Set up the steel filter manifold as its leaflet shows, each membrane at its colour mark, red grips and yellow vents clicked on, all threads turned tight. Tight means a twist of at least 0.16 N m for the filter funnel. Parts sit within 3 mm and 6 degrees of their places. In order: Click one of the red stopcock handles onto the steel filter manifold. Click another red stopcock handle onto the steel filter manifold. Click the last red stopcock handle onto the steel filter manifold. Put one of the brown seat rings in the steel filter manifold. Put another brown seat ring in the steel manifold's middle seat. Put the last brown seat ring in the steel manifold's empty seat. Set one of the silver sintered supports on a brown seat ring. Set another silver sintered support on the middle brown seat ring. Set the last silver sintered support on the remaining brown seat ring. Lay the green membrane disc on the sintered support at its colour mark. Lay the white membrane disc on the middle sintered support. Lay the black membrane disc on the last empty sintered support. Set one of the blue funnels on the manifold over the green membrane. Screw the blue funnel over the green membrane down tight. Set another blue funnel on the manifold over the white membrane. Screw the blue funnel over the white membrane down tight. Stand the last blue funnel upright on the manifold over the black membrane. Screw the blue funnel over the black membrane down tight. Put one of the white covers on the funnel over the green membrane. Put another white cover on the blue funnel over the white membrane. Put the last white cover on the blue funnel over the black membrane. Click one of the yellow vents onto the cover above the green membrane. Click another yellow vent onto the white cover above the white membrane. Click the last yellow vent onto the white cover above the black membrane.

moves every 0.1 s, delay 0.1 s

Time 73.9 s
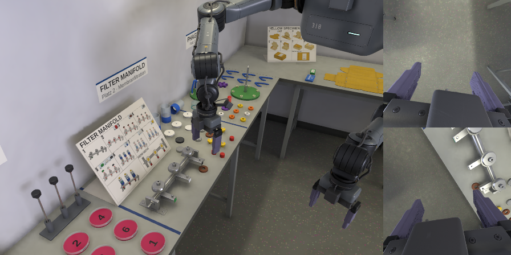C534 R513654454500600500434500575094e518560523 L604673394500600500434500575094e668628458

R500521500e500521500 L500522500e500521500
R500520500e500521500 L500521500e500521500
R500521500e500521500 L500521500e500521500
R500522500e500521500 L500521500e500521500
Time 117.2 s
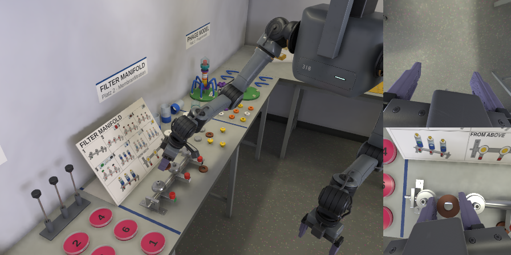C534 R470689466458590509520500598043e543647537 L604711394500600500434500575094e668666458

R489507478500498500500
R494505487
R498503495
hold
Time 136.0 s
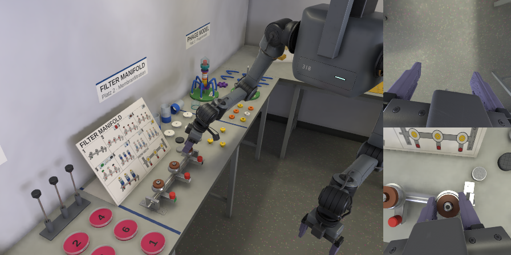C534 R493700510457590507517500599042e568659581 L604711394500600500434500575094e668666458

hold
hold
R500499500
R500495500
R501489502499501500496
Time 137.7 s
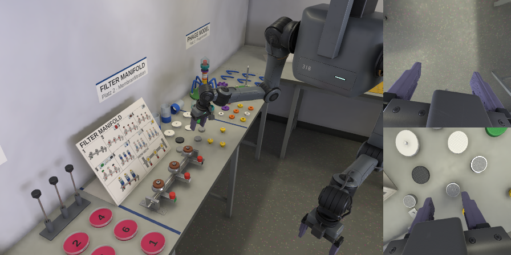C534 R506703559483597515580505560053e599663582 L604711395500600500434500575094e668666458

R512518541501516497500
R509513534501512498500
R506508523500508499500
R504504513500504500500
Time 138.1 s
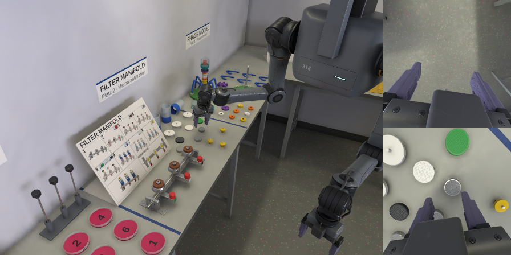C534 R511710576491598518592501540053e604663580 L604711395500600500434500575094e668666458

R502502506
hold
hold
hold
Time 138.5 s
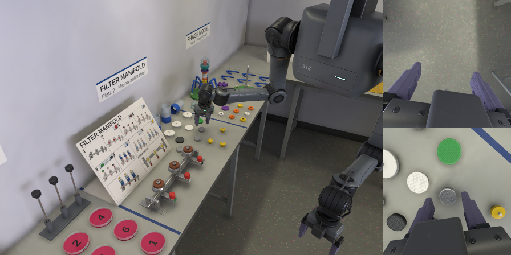C534 R512712581492598518594501535053e606663579 L604711395500600500434500575094e668666458

R500507500
R500515500
R500519500
R500519500
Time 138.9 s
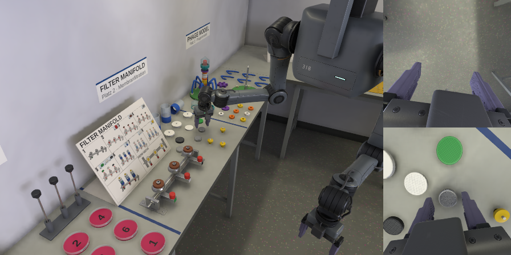C534 R512717581493598518594501535053e606663578 L604711395500600500434500575094e668666458

R500514500
R500509500
hold
hold
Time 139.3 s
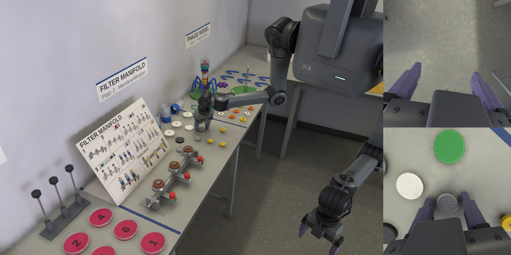C534 R513722581493598518594500535053e606664575 L604711394500600500434500575094e668666458

R499500500500500500475
hold
hold
hold
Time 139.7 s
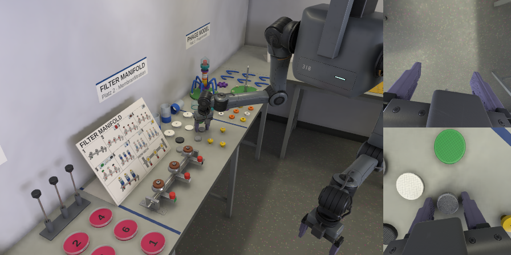C534 R512722581493598518594500535046e606664575 L604711394500600500434500575094e668666458

hold
hold
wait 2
R500494500
R499488497
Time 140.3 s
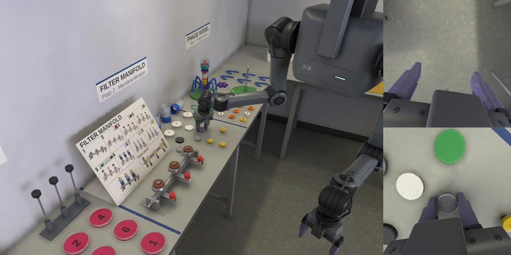C534 R512722581493598518594500535039e606664575 L604711394500600500434500575094e668666458

R494481485500496499500
R489475470499492499500
R484473459499489499500e480501505
R482476454499486498500
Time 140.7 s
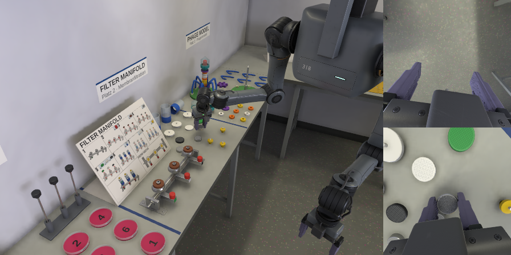C534 R510714574492598518591500541039e603663579 L604711395500600500434500575094e668666458

R482479452499484498500
R482480451498483499500
R481481451498483499500
R481483451498482499500
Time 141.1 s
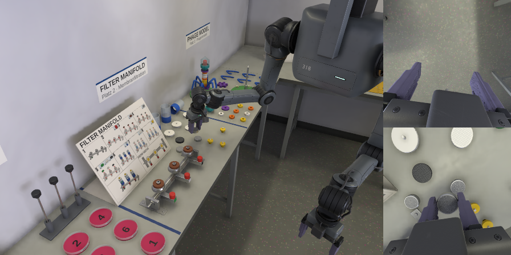C534 R501703551490599514577499564039e591664577 L604711395500600500434500575094e668666458

R481484452499482500500
R482486453499482500500
R483487453499481500500
R483488453499481500500
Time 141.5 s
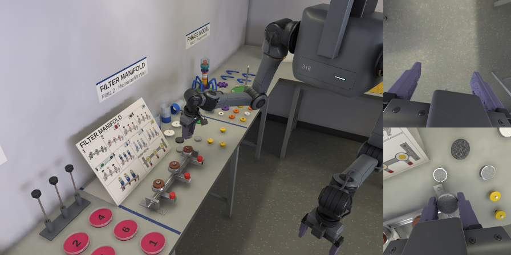C534 R493697529488599509556499583039e578665568 L604711395500600500434500575094e668666458

R483489453499482500500
R482489453499482500500
R482490453499481501500
R482491452499481501500
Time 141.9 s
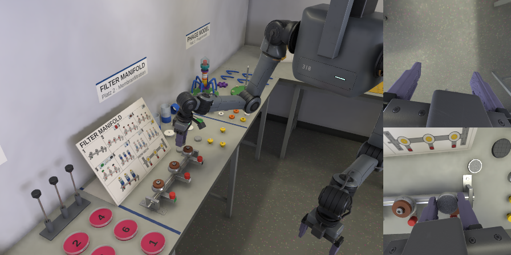C534 R486692508486599505531500595039e568663556 L604711394500600500434500575094e668666458

R482493451499482501500
R481494450500482501500
R480496449500482502500
R480498448499483502500
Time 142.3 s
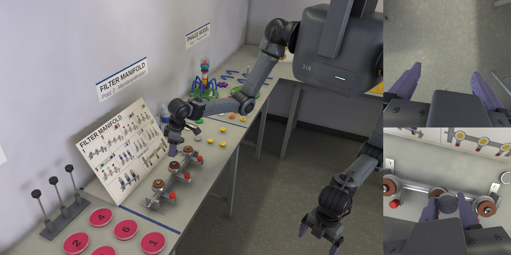C534 R478689486484599500502500600039e558657542 L604711394500600500434500575094e668666458

R481501448499485502500
R481504450500486502500
R484507457500489502500
R487508465499491501500
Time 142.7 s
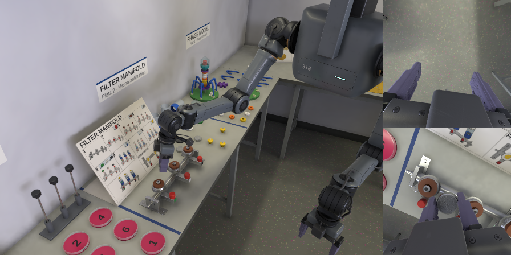C534 R470690463482598496479500598039e548647528 L604711394500600500434500575094e668666458

R491507477499494501500
R495505486500497501500
R498503494
hold
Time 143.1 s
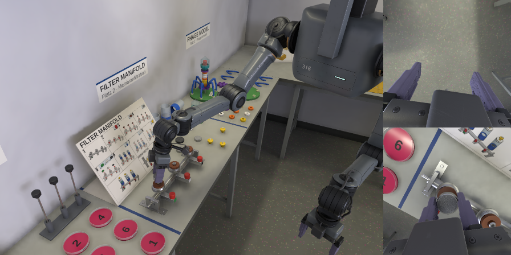C534 R467693454481598495472500596039e543638520 L604711395500600500434500575094e668666458

hold
hold
hold
R500505500
R500510500
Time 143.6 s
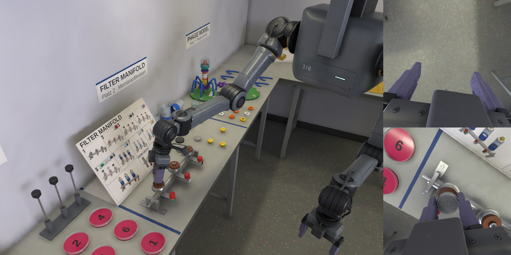C534 R467693454481598494472500596039e542638520 L604711394500600500434500575094e668666458

R501512500
R500511500
R500509500
R500505500
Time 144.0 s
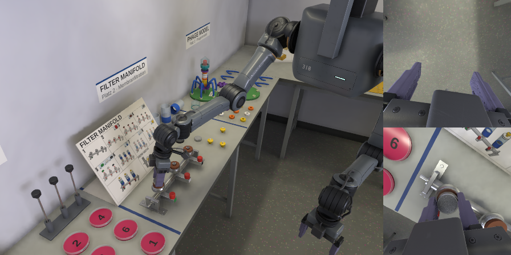C534 R467698454481598494472500596039e542638519 L604711394500600500434500575094e668666458

hold
hold
R500500500500500500514
hold
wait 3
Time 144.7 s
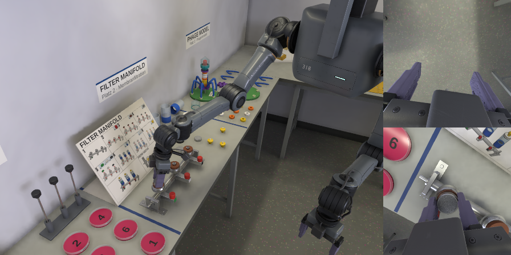C534 R467699454481598494472500596044e542638519 L604711394500600500434500575094e668666458

hold
hold
R500495500
R501489502
R503480513499503499500
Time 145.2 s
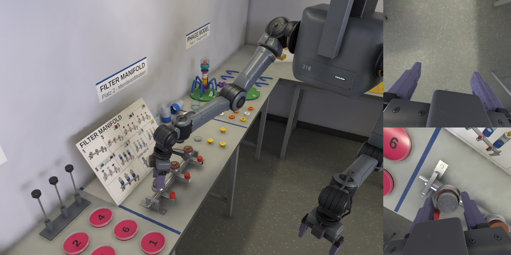C534 R467698454481598494472500596053e543638519 L604711394500600500434500575094e668666458

R506475527499507498500
R509482541499509497500
R511493549499511496500
R512503552500513496500
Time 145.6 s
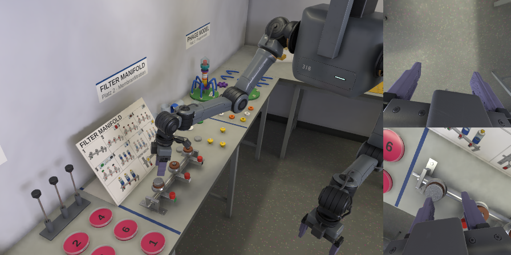C534 R469689465483598494480502598053e547646526 L604711394500600500434500575094e668666458

R512509551500514496500
R512513550500514495500
R511515550500515495500
R511517549500515496500
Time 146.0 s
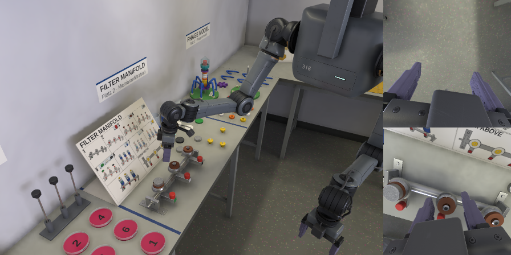C534 R473691484487599496498504600053e555655537 L604711395500600500434500575094e668666458

R512519548500515496500
R512520548500514496500
R511521547500514496500
R510522546501513496500
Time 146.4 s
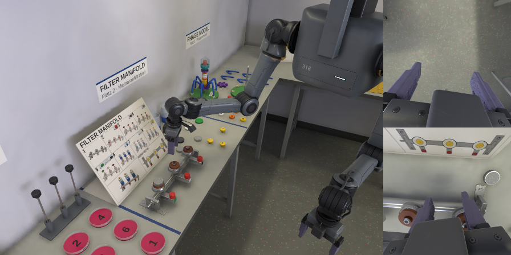C534 R478699506493600498521504598053e564661546 L604711395500600500434500575094e668666458

R510521544501511497500
R509519539501509497500
R508516532501507498500
R505511522501505499500
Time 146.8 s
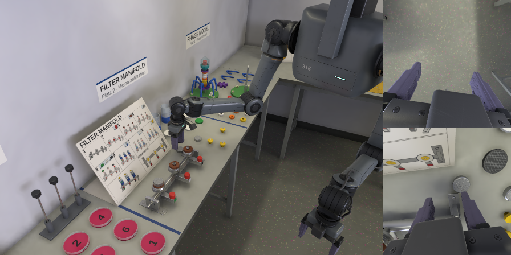C534 R483709528499600499540501591053e570663552 L604711395500600500434500575094e668666458

R503506513
R501503505500501500500
R500501501
hold
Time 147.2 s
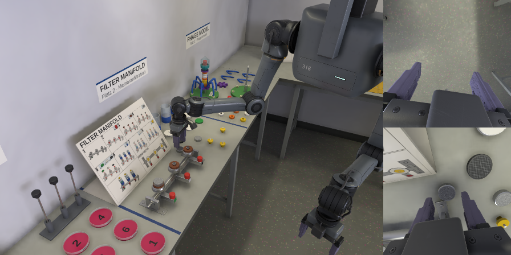C534 R484713535500600500545500589053e573664554 L604711395500600500434500575094e668666458

hold
R500507500
R500515500
R500519500
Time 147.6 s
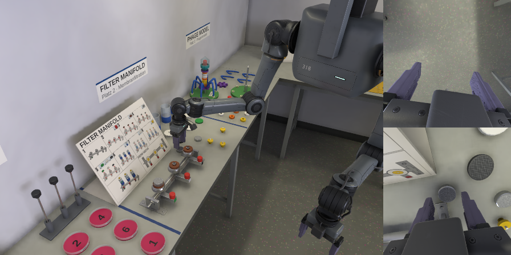C534 R484714535500600500545500589053e573664554 L604711395500600500434500575094e668666458

R500519500
R500515500
R500509500
hold
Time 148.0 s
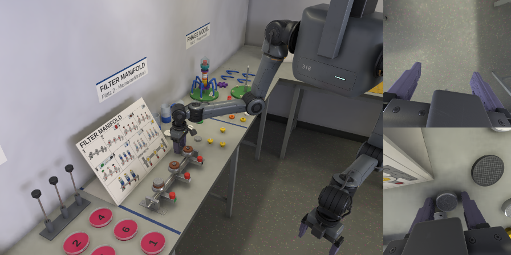C534 R484722535500600500545500589053e573664554 L604711394500600500434500575094e668666458

R500501500
R500500500500500500475
hold
hold
hold
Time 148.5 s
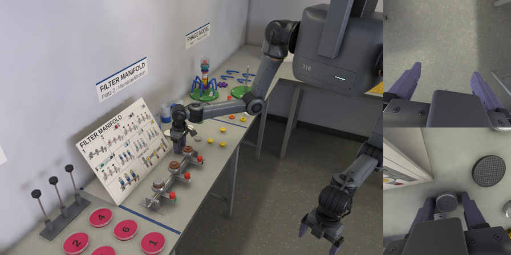C534 R484723535500600500545500589052e573664554 L604711394500600500434500575094e668666458

hold
hold
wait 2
R500495500
R500488499
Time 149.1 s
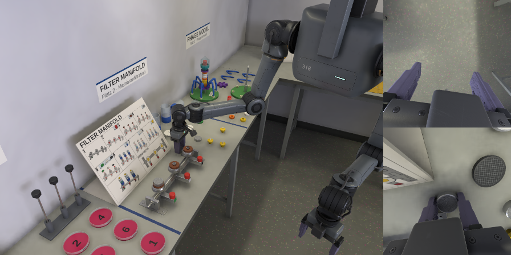C534 R484723535500600500545500589039e573664554 L604711394500600500434500575094e668666458

R499475494500499500500
R498463488500498500500
R498458478500497500500
R498461469500497499500
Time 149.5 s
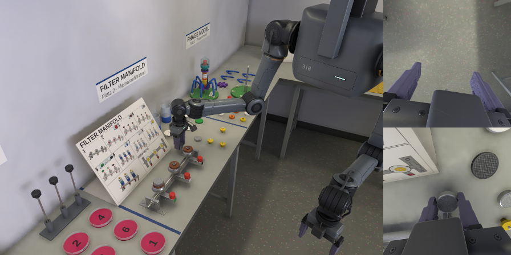C534 R484712533500600500544500590039e572664554 L604711395500600500434500575094e668666458

R497468461500496499500e485494485
R496475456500496500500
R497482452500496500500
R497487451500496500500
